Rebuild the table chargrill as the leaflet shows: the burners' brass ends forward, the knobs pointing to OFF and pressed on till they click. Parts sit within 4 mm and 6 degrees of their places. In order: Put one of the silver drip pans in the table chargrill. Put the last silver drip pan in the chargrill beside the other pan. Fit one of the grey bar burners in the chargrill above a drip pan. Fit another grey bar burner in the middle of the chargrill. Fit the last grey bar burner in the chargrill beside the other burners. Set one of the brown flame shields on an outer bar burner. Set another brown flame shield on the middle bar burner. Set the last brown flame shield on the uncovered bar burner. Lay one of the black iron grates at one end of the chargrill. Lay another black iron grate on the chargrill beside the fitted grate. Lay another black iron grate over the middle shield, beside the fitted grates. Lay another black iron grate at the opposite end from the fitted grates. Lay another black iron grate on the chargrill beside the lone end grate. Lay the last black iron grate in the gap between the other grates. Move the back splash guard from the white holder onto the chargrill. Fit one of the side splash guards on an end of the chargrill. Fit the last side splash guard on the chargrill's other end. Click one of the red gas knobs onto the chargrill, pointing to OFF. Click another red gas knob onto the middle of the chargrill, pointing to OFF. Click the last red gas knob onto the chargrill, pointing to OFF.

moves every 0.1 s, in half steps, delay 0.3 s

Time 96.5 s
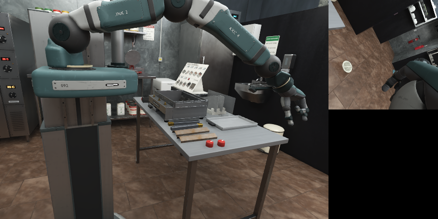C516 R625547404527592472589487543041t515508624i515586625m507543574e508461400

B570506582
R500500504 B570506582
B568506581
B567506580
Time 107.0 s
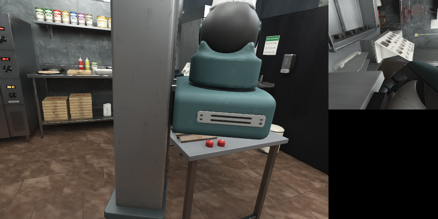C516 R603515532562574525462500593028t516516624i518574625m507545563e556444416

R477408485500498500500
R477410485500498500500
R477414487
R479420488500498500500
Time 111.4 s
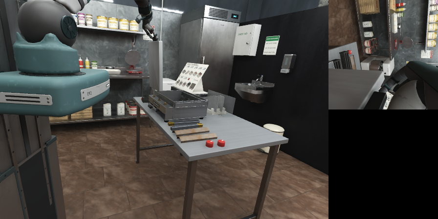C516 R482471545560574532453500588029t519516625i518574625m507545563e446425418

R500500498
R496510496500502502500
R493522493498502504500
R491536491497504506500
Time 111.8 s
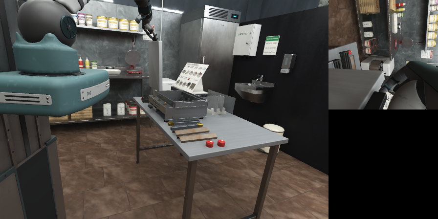C516 R482471545560574532453500588029t519516625i518574625m507545563e446425418

R489550491495504510500t500535490
R487564489495506511500
R485572488495508511500
R483574486495508511500
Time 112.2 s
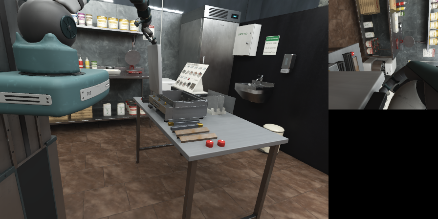C516 R480478544558576530454500589029t519516625i518574625m507545563e445425418

R485570486495508511500
R487560487495506510500
R489548491497504508500
R491534493497504506500
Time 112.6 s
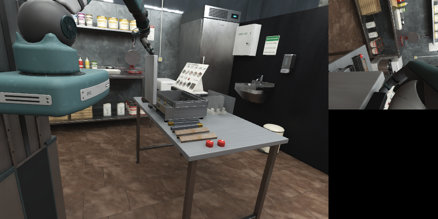C516 R477494541552582523459500591028t518516624i518574625m507545563e445426420

R495522493
R496510496500502502500
hold
hold
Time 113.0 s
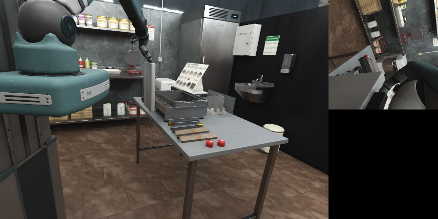C516 R475504539548585520462500593028t517516624i518574625m507545563e445428422

hold
R500496498
hold
R500494498
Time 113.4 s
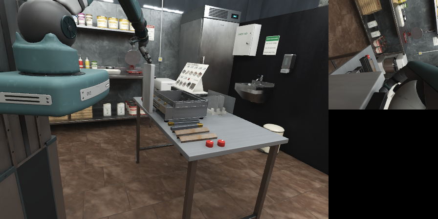C516 R475505539548586519463500593028t517516624i518574625m507545563e445429422

hold
R498496498
hold
hold
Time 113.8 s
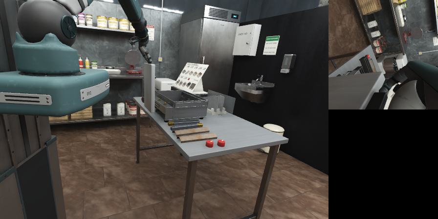C516 R475505539548586519463500593028t517516624i518574625m507545563e445429422

R508506503
R519516506500500498500
R529528509500500496500
R535534512503500494500
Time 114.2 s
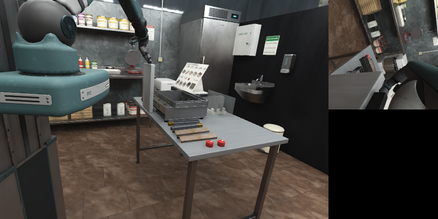C516 R475505539548586519463500593028t517516624i518574625m507545563e445428422

R537536514503500492500
R537536514503500492500
R535534512503500494500
R531530511503500494500
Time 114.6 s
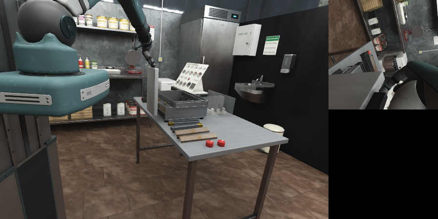C516 R482512542551584520463500593028t517516624i518574625m507545563e448433425

R523526509502500496500
R518526504502500496500
R510520501
R502512498
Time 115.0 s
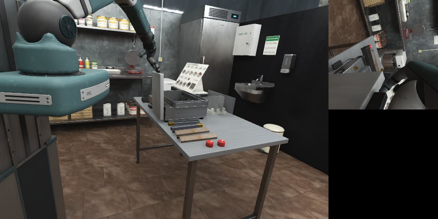C516 R489520545554581521463500593028t517516624i518574625m507545563e451440429

R494504497
R490502495500500502500
R485504492498500504500
R477504489498500504500
